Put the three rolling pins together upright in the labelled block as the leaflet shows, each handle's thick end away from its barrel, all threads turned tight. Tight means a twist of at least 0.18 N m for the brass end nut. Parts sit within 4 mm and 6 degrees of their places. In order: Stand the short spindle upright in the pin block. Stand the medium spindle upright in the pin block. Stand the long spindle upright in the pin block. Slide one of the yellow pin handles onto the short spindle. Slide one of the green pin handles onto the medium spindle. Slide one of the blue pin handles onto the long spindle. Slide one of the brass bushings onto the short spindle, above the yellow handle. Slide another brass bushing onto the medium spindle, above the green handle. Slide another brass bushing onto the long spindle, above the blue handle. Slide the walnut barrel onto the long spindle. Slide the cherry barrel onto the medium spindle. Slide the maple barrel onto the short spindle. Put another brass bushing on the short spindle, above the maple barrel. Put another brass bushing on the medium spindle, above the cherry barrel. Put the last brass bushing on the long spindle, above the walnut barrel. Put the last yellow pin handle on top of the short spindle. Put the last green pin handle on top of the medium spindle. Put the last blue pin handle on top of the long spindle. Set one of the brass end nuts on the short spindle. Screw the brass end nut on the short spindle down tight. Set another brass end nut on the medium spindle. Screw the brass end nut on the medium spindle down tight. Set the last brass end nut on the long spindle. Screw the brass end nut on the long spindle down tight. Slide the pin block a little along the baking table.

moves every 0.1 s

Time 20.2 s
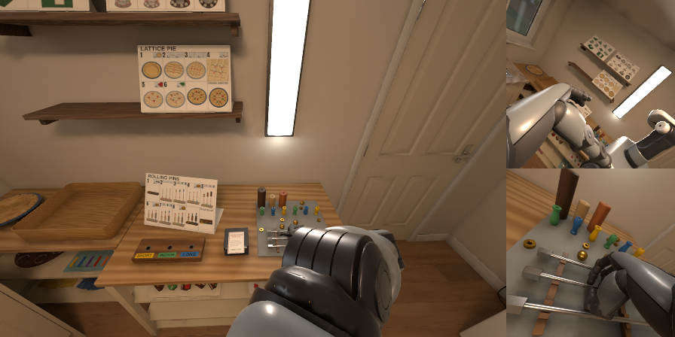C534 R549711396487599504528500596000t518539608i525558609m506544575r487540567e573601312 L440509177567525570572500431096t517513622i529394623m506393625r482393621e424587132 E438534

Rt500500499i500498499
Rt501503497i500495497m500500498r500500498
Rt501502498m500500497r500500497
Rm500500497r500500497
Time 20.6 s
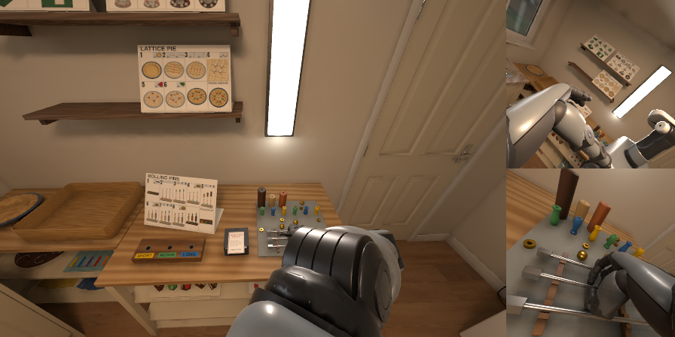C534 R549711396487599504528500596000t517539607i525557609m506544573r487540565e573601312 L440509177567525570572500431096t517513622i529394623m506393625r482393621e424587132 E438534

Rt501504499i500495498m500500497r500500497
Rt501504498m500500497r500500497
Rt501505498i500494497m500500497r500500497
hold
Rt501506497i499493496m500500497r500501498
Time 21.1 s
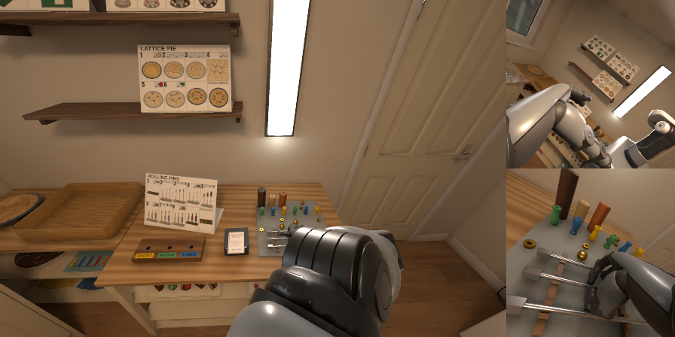C534 R549711396487599504528500596000t517539607i525557609m506544569r487540561e573601312 L440509177567525570572500431096t517513622i529394623m506393625r482393621e424587132 E438534

L500502500
R500499500t501508496i499492495m500500497r500501498e503498503 L500505500e500505500
Re507498504 L500508500e500508500
Ri499491495m500501498r500501498e509499503 L500511499e500511499
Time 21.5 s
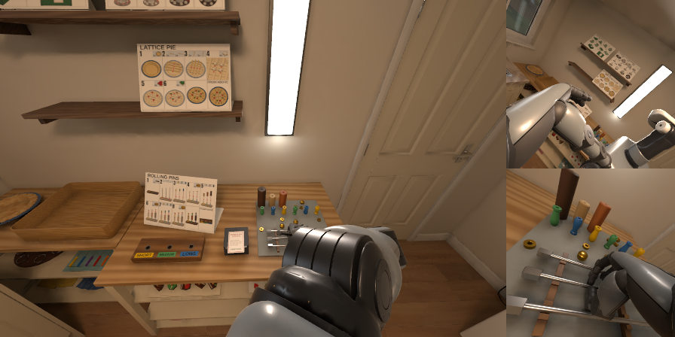C534 R549709396487599504528500596000t517539607i525557609m506544566r487542559e574599312 L440509177567525570572500431096t517513622i529394623m506393625r482393621e424587132 E438534

Re510499503 L500514499e500514500
Re510499504 L500517499e500516500
Re510499504 L500518500e500518500
Re510500504 L500519500e500519500
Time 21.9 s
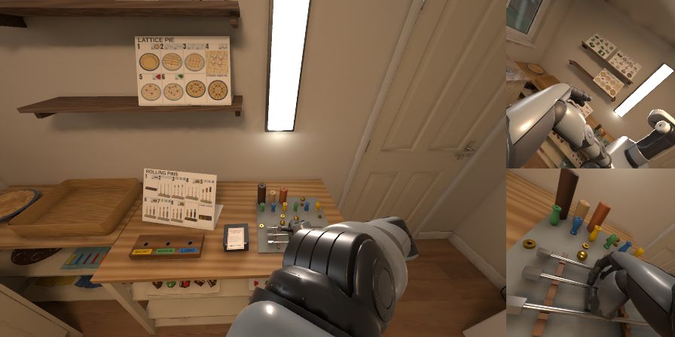C534 R549702396487599504528500596000t517539607i525556609m506545564r487542557e578592314 L440509177567525570572500431096t517513622i529394623m506393625r482393621e424587132 E438534

Re509500504 L500520500e500520500
Re508499504 L500520499e500520500
Re507499504 L500519499e500519500
R500500500e506500503 L500518500e500518500
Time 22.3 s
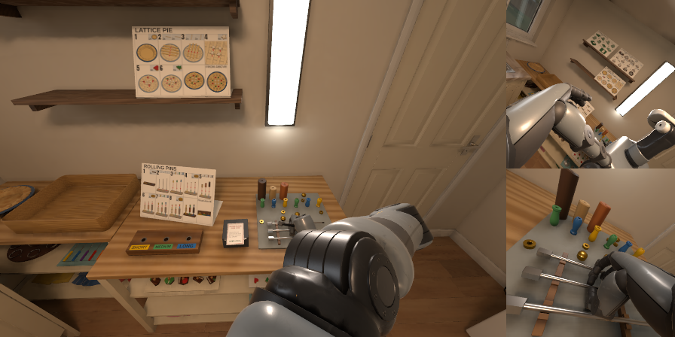C534 R549693396487599504528500596000t517539607i525556609m506545564r487542557e582583316 L440509177567525570572500431096t517513622i529394623m506393625r482393621e424587132 E438534

Re505500502 L500515500e500515499
Re504500502 L500513500e500512499
L500510499e500510500
R501501499 L500507499e500507500
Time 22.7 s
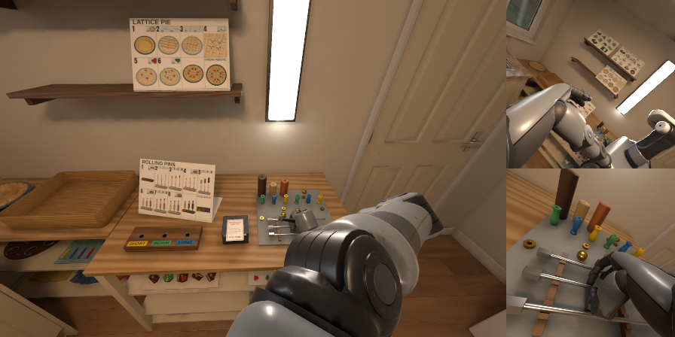C534 R549687396487599504528500596000t517539607i525556609m506545564r487542557e583577317 L440509177567525570572500431096t517513622i529394623m506393625r482393621e424587132 E438534

hold
L500501500
hold
hold
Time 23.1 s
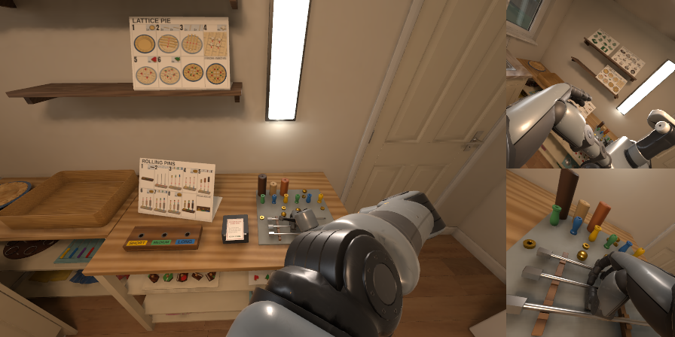C534 R549686396487599504528500596000t517540607i525556609m506545564r487542557e584576317 L440509177567525570572500430096t517513622i529394623m506393625r482393621e424587132 E438534

R500500500
Re502508493
Re505519481
Re505527473
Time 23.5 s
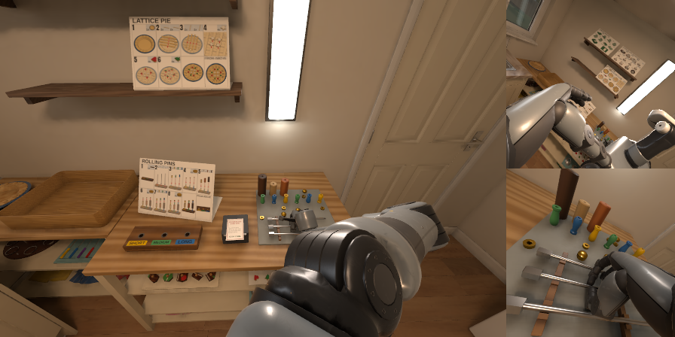C534 R549686396487599504528500596000t517540607i525556609m506545564r487542557e585580313 L440509177567525570572500430096t517513622i529394623m506393625r482393621e424587132 E438534

Re502530472
Re498531472
R499499501e494533472
Re489535472
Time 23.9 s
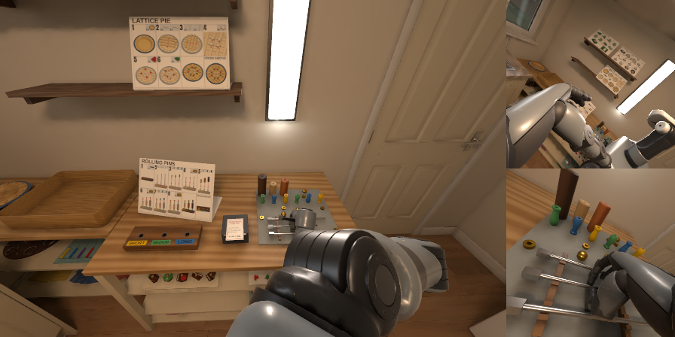C534 R549686396487599503528500596000t517540607i525556609m506545564r487542557e584594301 L440509177567525570572500430096t517513622i529394623m506393625r482393621e424586132 E438534

R500499500501499500500e485534473
Re480534474
R500500501e476534477
Re471533480
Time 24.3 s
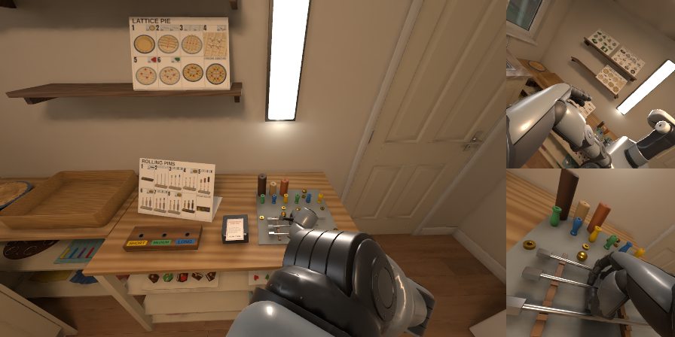C534 R549686396486599504528500596000t517539607i525556609m506545564r487542557e576609290 L440509177567525570572500431096t517513622i529394623m506393625r482393621e424587132 E438534

Re467531482
Re465529485
R500500500e475519491
hold
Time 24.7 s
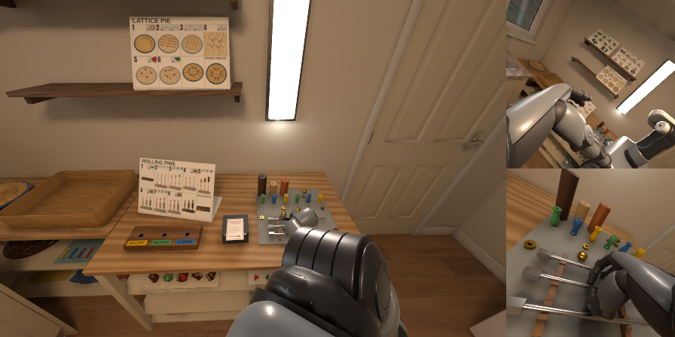C534 R549686396486599504528500596000t517539607i525556609m506545564r487542557e563620283 L440509177567525570572500431096t517513622i529394623m506393625r482393621e424587132 E438534

hold
hold
hold
R500491500t503508496i499491494m500500499r500501499
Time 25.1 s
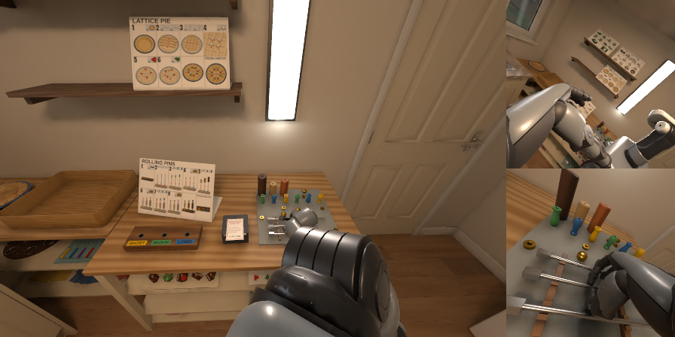C534 R549686396487599504528500596000t517539607i525556609m506545564r486542557e562620283 L440509177567525570572500431096t517513622i529394623m506393625r482393621e424587132 E438534

R500481500
R500477500
R500476500
R496473500
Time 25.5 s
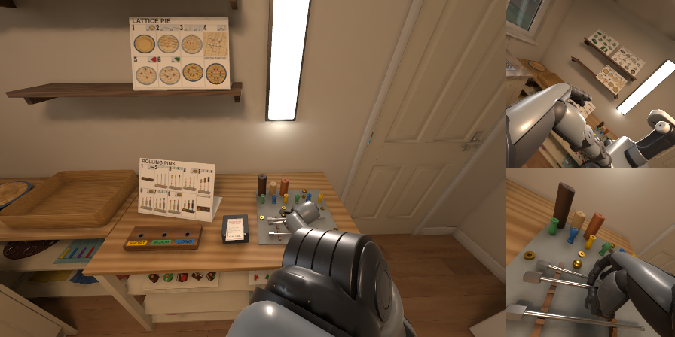C534 R549676396487599504528500596000t517539607i525556609m506545564r486543556e565618282 L440509177567525570572500430096t517513622i529394623m506393625r482393621e424587132 E438534

R490471501
R477469504
R463469506
R455474506
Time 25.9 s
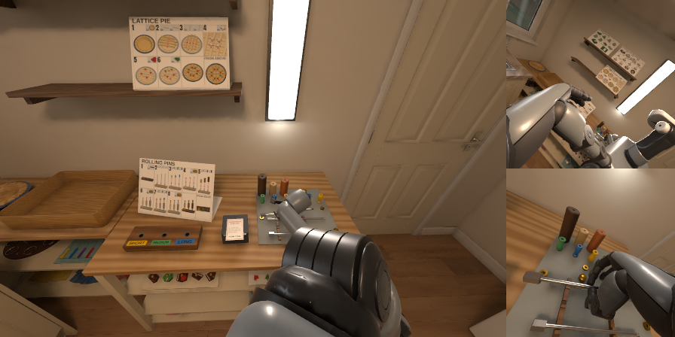C534 R537663398487599504528500596000t517539607i525556609m506545564r486543556e564619285 L440509177567525570572500431096t517513622i529394623m506393625r482393621e424587132 E438534

R451478507
R449481507501499500500e482506521
R449484507503499500500e482506520
R448486506505498499500
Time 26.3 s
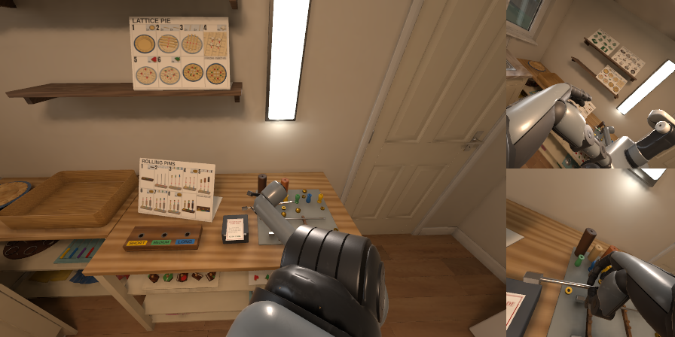C534 R514655401487599507527497596000t517539607i525556609m506545564r486543556e557622293 L440509177567525570572500431096t517513622i529394623m506393625r482393621e424587132 E438534

R448487506506496499500
R447488506507495499500
R447489506509495498500
R447490506510495498500
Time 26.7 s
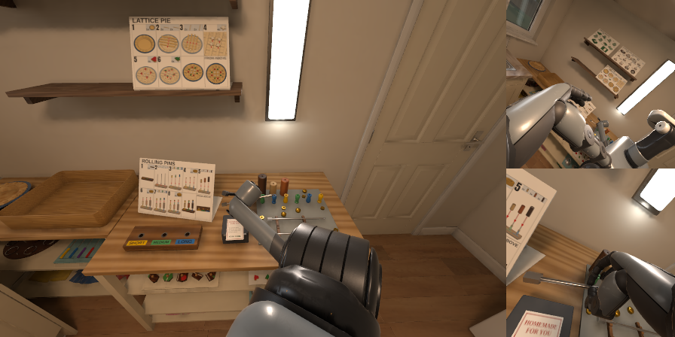C534 R491650404490598518520484597000t517539607i525556609m506545564r486543556e546625300 L440509177567525570572500431096t517513622i529394623m506393625r482393621e424586132 E438534

R448492505510494498500e477501514
R447492505510494497500e477500515
R447492505511494496500e475500515
R447493504512493496500e474499514
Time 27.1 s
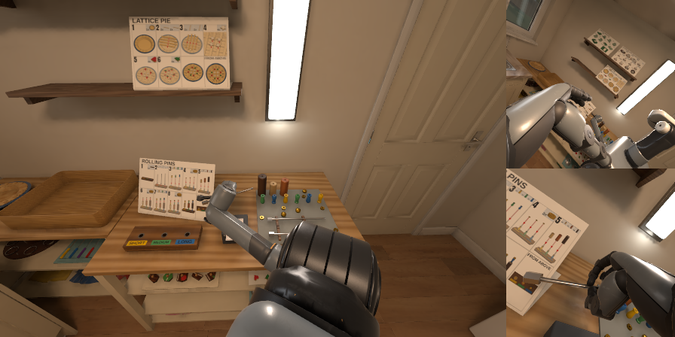C534 R468647407493594533509468594000t517539607i525556609m506545564r486543556e535625306 L440509177567525570572500431096t517513622i529394623m506393625r482393621e424587132 E438534

R447494504512493496500e474498513
R446495504513492495500e472496514
R447495503514492494500e473495514
R449496502514491493500e474493514
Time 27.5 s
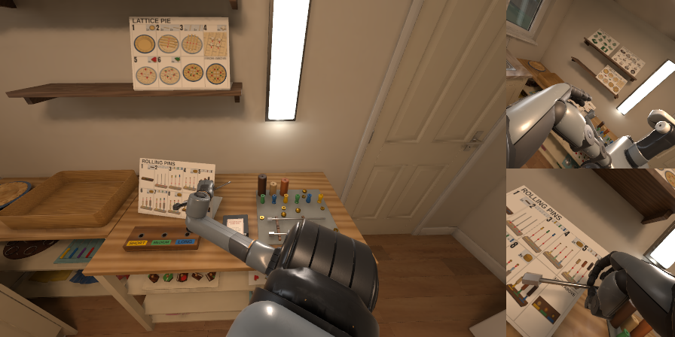C534 R444644410497586550495450586000t517539607i525556609m506545564r486543556e523623312 L440509177567525570572500431096t517513622i529394623m506393625r482393621e424587132 E438534

R451497502514490492500e475492514
R455498501514490491500e477491513
R459499500513490491500
R463499499512489491500
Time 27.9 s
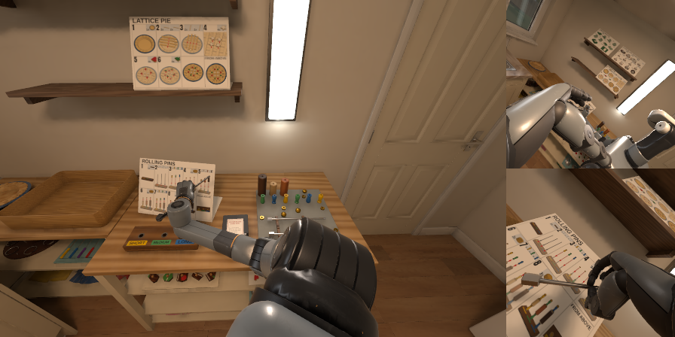C534 R425643411500575567474436572000t517539607i525556609m506545564r486543556e512620318 L440509177567525570572500431096t517513622i529394623m506393625r482393621e424587132 E438534

R467499499512489491500
R470500498512489491500
R472501497511488490500
R474501497510488490500
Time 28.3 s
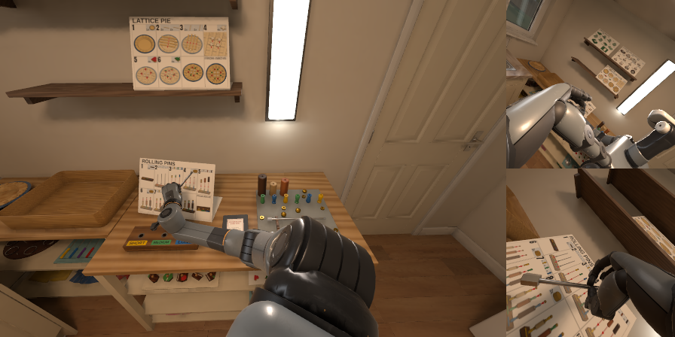C534 R411643410498562579453430553000t517539607i525556609m506545564r486543556e505615322 L440509177567525570572500431096t517513622i529394623m506393625r482393621e424587132 E438534

R476501496510488490500
R479501494510488489500
R481501494509488490500
R482501493509487490500
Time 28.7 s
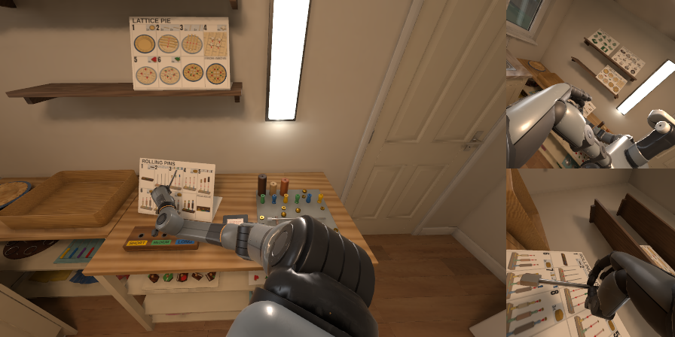C534 R401643408492550586434433533000t517539607i525556609m506545564r486543556e501611326 L440509177567525570572500431096t517513622i529394623m506393625r482393621e424587132 E438534

R482501492509486490500
R484501491509486490500
R485502490508487490500
R485502488508487490500
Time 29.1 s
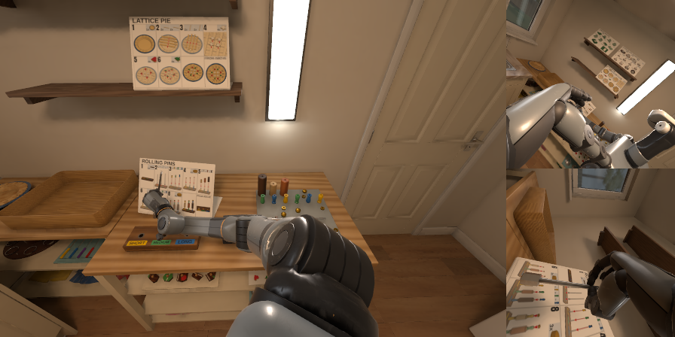C534 R393643404481540590419442509000t517539607i525556609m506545564r486543556e501608330 L440509177567525570572500431096t517513622i529394623m506393625r482393621e424587132 E438534

R485501487508486490500
R485501485508486490500
R484501483507486491500
R481500479507485491500
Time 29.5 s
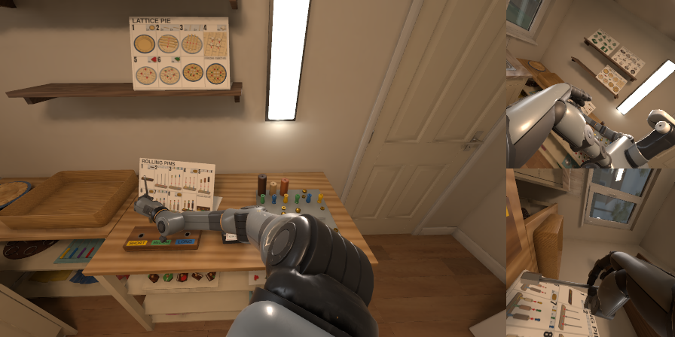C534 R386644397467532589412455484000t517539607i525556609m506545564r486543556e500603333 L440509177567525570572500431096t517513622i529394623m506393625r482393621e424587132 E438534

R480501477508485490500
R476500473507486491500
R475500472506487492500
R478500476504490494500
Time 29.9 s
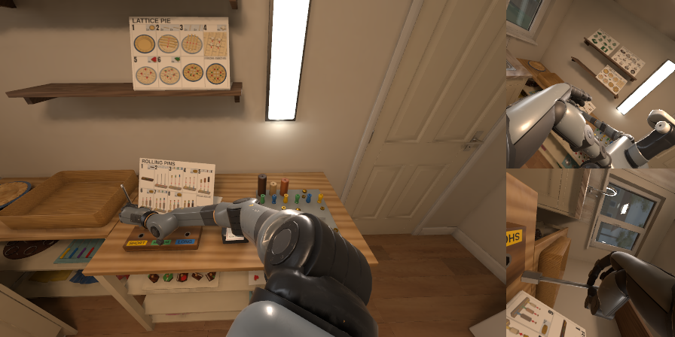C534 R375644385454528584413469462000t517540607i525556609m506545564r486543556e496599336 L440509177567525570572500431096t517513622i529394623m506393625r482393621e424587132 E438534

R484499484503494497500
R492499491
R498499497500499499500
hold
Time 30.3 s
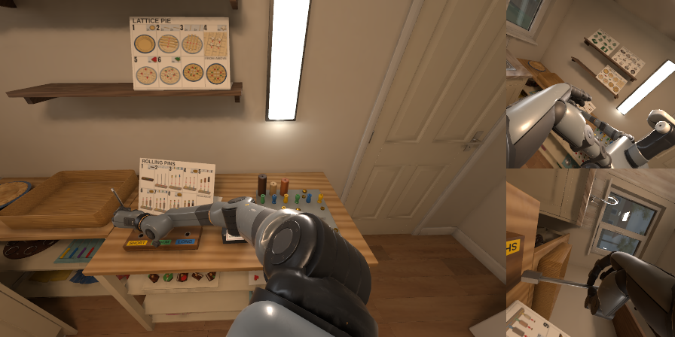C534 R372644382451528583413472459000t517539607i525556609m506545564r486543556e493597335 L440509177567525570572500431096t517513622i529394623m506393625r482393621e424587132 E438534

hold
R501502500500503502500
R502505501501506503500
R502511501502508503500
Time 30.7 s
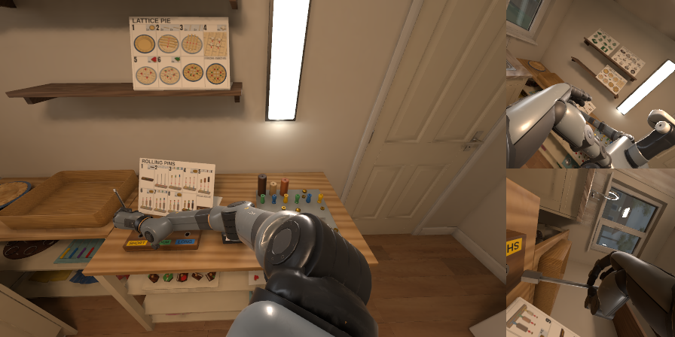C534 R372646383456526586412470463000t517539607i525556609m506545564r486543556e493600333 L440509177567525570572500431096t517513622i529394623m506393625r482393621e424587132 E438534

R502513501503509503500
R503514500502508503500
R502510500502505502500
R501505500501503501500
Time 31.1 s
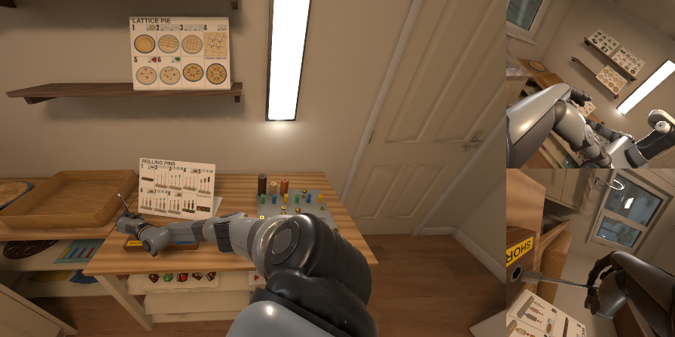C534 R373651383463521590410468471000t517539607i525556609m506545564r486543556e488604327 L440509177567525570572500431096t517513622i529394623m506393625r482393621e424587132 E438534

hold
hold
hold
R500502499501499500500t504508497
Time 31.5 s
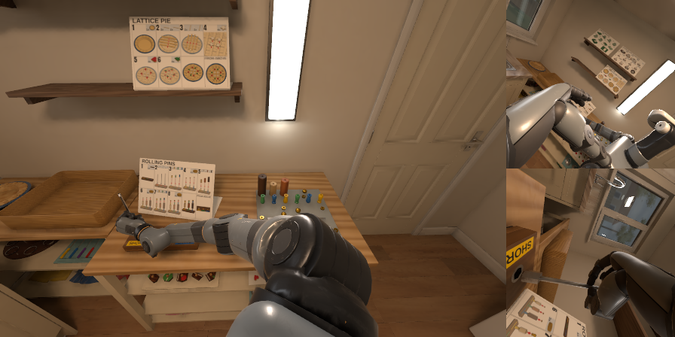C534 R373651383464521591410468472000t517539607i525556609m506545564r486543556e487604326 L440509177567525570572500431096t517513622i529394623m506393625r482393621e424587132 E438534

R500505498502499500500
R500505499
R500504499
R500504499
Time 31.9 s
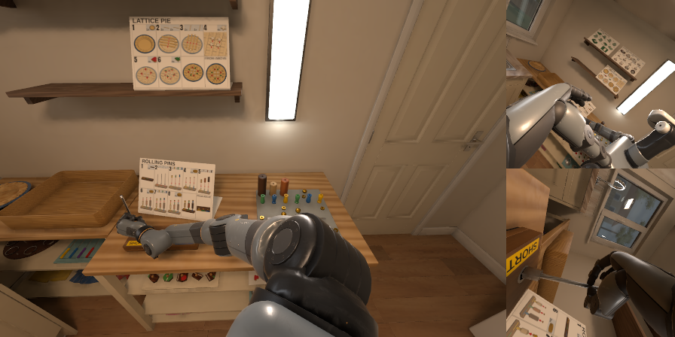C534 R373653383463520591410468470000t518540607i525556609m506545564r486543556e486604325 L440509177567525570572500431096t517513622i529394623m506393625r482393621e424587132 E438534

R500504499
hold
hold
hold
R501501501
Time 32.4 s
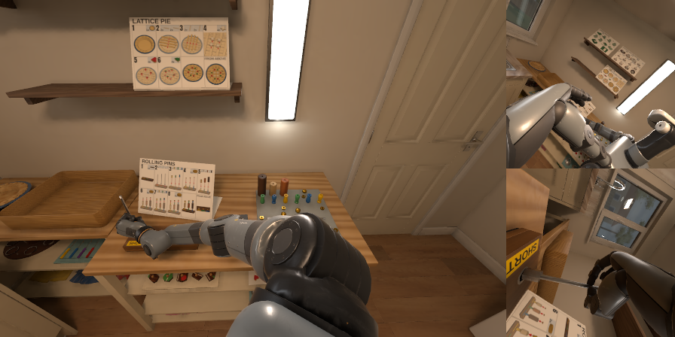C534 R373653383463520591410468470000t518540607i525556609m506545564r486543556e484604325 L440509177567525570572500431096t517513622i529394623m506393625r482393621e424587132 E438534

R501498501
R501495501
R500493500
hold
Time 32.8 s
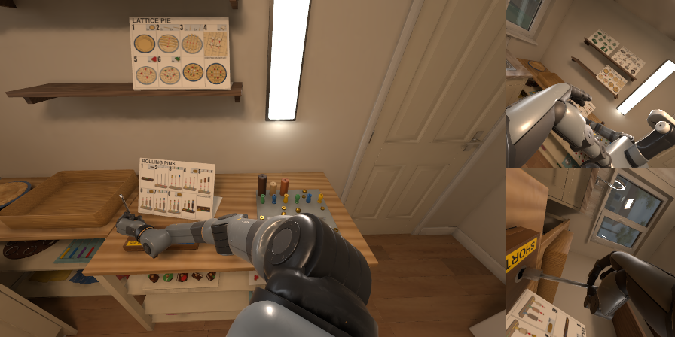C534 R373652383463520591410468470000t518540607i525556609m506545564r486543556e487604326 L440509177567525570572500430096t517513622i529394623m506393625r482393621e424587132 E438534

hold
hold
R500499500
hold
hold
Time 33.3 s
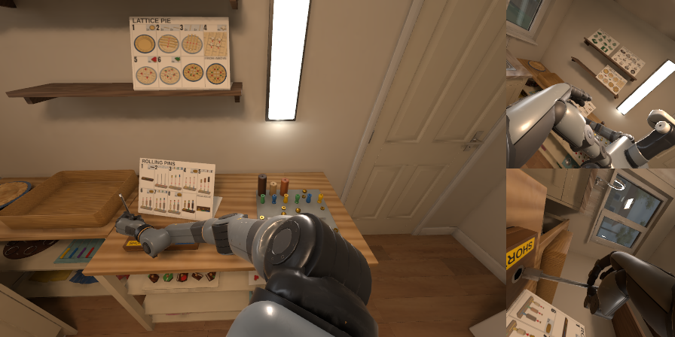C534 R373651383463520591410468470000t518540607i525556609m506545564r486543556e487604326 L440509177567525570572500431096t517513622i529394623m506393625r482393621e424587132 E438534

R501501500501501498500
R500503500502502497500
R500504499
R500504499501501499500
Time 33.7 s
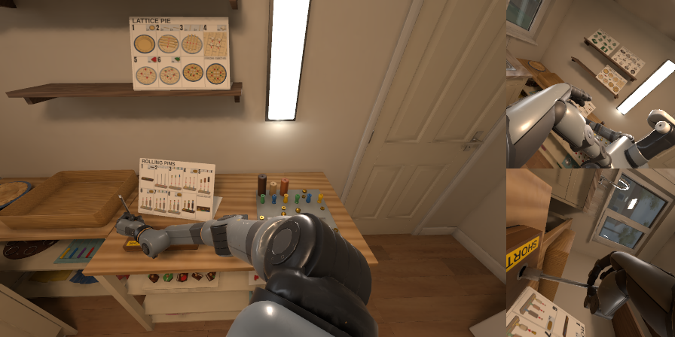C534 R373652383465519592409471471000t518540607i525556609m506545564r486543556e486604325 L440509177567525570572500431096t517513622i529394623m506393625r482393621e424587132 E438534

R500504500
R500503500500500500500
R500502500
hold
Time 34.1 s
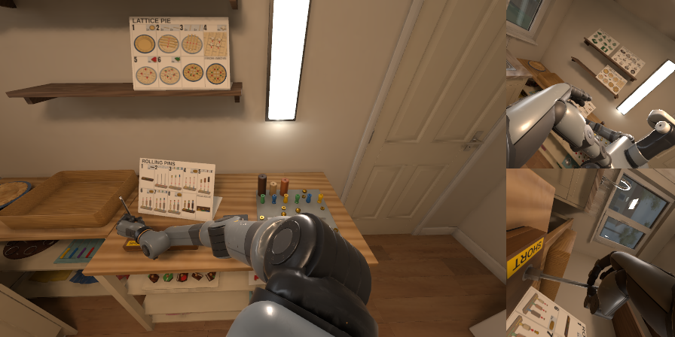C534 R373654383466519592408472472000t518540607i525556609m506545564r486543556e485604324 L440509177567525570572500431096t517513622i529394623m506393625r482393621e424587132 E438534

hold
hold
R500503500
R500505500
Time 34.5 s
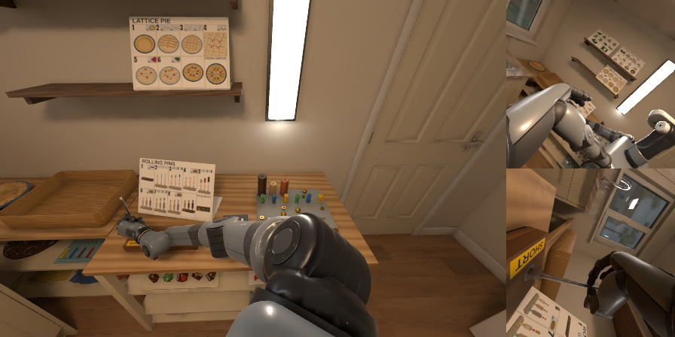C534 R373655383466519592408472472000t518540607i525556609m506545564r486543556e484604324 L440509177567525570572500431096t517513622i529394623m506393625r482393621e424587132 E438534

R500506499
R500506499
R500506500
R500506500
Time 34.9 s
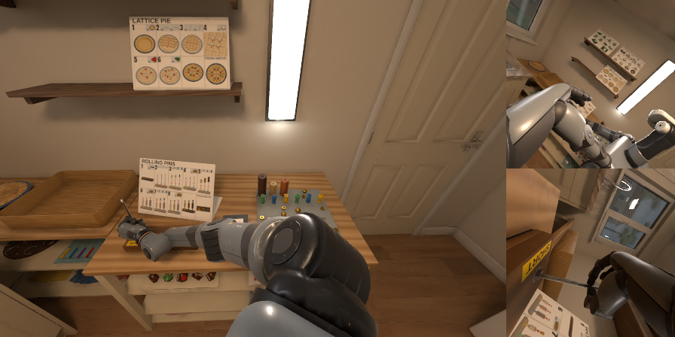C534 R373658383466519592408472472000t518540607i525556609m506545564r486543556e481604322 L440509177567525570572500431096t517513622i529394623m506393625r482393621e424587132 E438534

hold
hold
hold
R501500500t502506497i500493495
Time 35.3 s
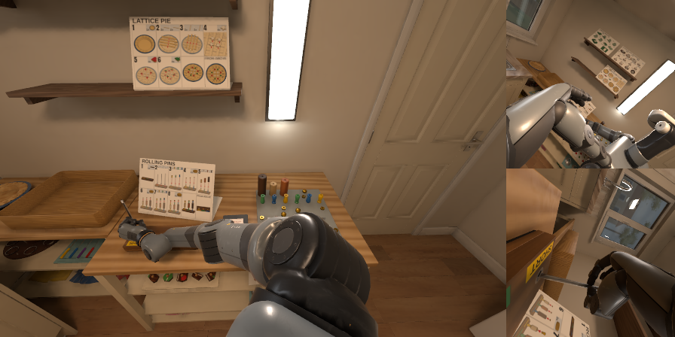C534 R373658383466519592408472472000t518540607i525556609m506545564r486543556e480603321 L440509177567525570572500431096t517513622i529394623m506393625r482393621e424587132 E438534

Rt501502499i500497498
R501500499t500499500i500501500
R501500498t500498500i500501500
Rt500498500i500502500
